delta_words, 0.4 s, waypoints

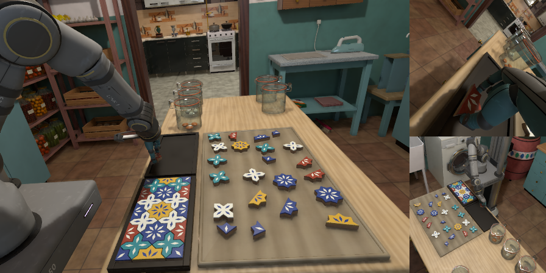R -195 402 693, 0 100 2, 1 -2 100, 27, tips 13 13 104, 13 67 105, 5 38 53. Base. Camera 1223, -4 44 90, 100 8 0

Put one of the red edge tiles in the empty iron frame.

R left 1 down 13 tipaway 0 close 16t501512498i501488498m500500501
